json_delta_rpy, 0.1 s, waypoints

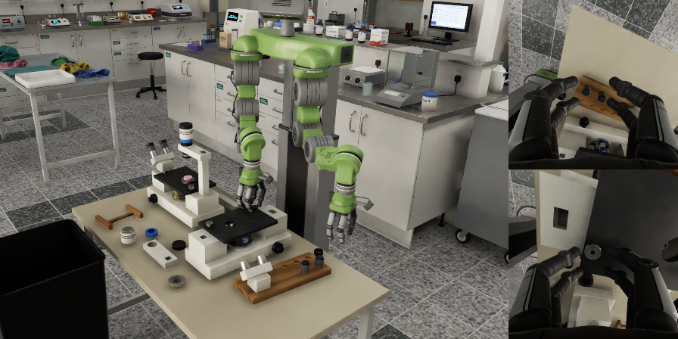R 378 229 154, 0 0 -100, 96 27 0, 35, tips 18 -26 147, 18 25 146, -18 24 146, -18 -24 147. L 312 605 185, 0 0 -100, 94 33 0, 45, tips 19 31 146, 18 -30 147, -18 -31 146, -18 30 147. Base. Camera 1370 1488 976, -57 -72 -39, -79 62 2

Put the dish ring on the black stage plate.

{"right": {"position": {"x": -0.2, "y": -0.5, "z": 8.9}, "rotation": {"roll": 0.1, "pitch": 0.1, "yaw": 0.1}, "thumb": {"thumb_x": -0.1, "thumb_y": 0.6, "thumb_z": 0.2}, "index": {"index_x": 0.0, "index_y": 0.5, "index_z": 0.0}, "middle": {"middle_x": 0.0, "middle_y": 0.9, "middle_z": 0.0}, "ring": {"ring_x": 0.0, "ring_y": -0.9, "ring_z": 0.0}}, "left": {"position": {"x": 0.0, "y": 0.5, "z": -0.4}, "rotation": {"roll": -0.1, "pitch": 0.1, "yaw": -0.5}, "thumb": {"thumb_x": 0.0, "thumb_y": -0.9, "thumb_z": 0.0}, "index": {"index_x": 0.0, "index_y": 0.9, "index_z": -0.1}, "middle": {"middle_x": 0.0, "middle_y": -0.2, "middle_z": 0.0}, "ring": {"ring_x": 0.0, "ring_y": 0.1, "ring_z": -0.1}}, "base": {"forward": -0.1, "left": 0.2, "turn_left": 0.1}}
